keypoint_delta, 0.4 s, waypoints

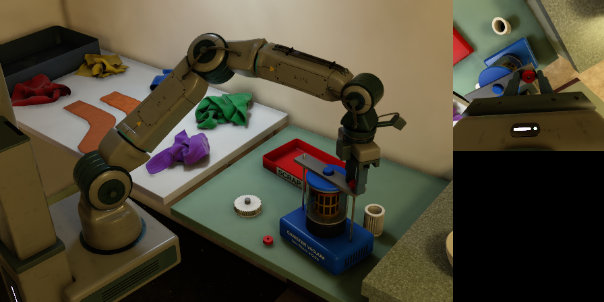R 248 772 1056, 0 100 -1, 26 0 -96, 37. Base. Camera 1792, -3 54 84, 100 5 0

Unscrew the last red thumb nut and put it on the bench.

R501501500503499483497499518 B500500500
